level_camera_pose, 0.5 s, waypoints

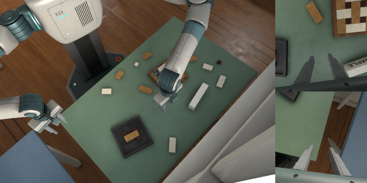R -437 986 298, 0 100 0, -63 0 -78, 51. L 52 1034 402, 0 100 -1, 74 0 67, 45. Base. Camera 1096, -8 90 42, 100 8 0
R391746325500600500437500422051 L513758350500600499574500567045 B500500500

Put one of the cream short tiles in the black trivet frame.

L549758389500600500553500585045
